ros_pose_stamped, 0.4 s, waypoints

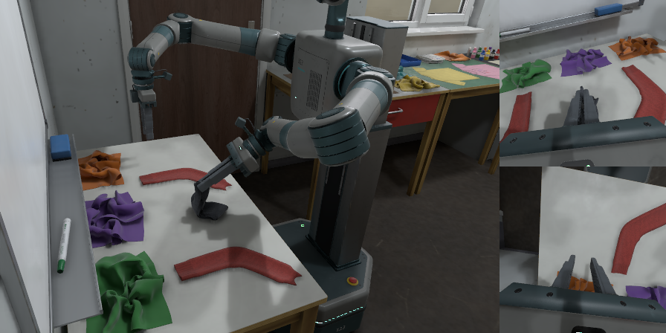R 641 -197 884, 0 0 -100, -1 100 0, 38. L 569 175 873, 80 -13 -59, -16 -99 0, 7. Base. Camera 866 1065 1469, -39 -78 -49, -91 42 5
right_pose: {position: {x: 0.6414, y: -0.1974, z: 0.8836}, orientation: {x: 0.007, y: -1.000, z: -0.002, w: 0.001}}
right_gripper: {position: 0.0380}
left_pose: {position: {x: 0.5689, y: 0.1746, z: 0.8729}, orientation: {x: 0.888, y: -0.073, z: 0.453, w: 0.036}}
left_gripper: {position: 0.0066}
base: {forward: 0.0000, left: 0.0000, turn_left: 0.000}

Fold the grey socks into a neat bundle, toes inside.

right_pose: {position: {x: 0.6414, y: -0.1973, z: 0.8836}, orientation: {x: 0.007, y: -1.000, z: -0.003, w: 0.001}}
left_pose: {position: {x: 0.5892, y: 0.1703, z: 0.8751}, orientation: {x: 0.911, y: -0.062, z: 0.406, w: 0.027}}
left_gripper: {position: 0.0054}
base: {forward: -0.0002, left: -0.0001, turn_left: 0.000}
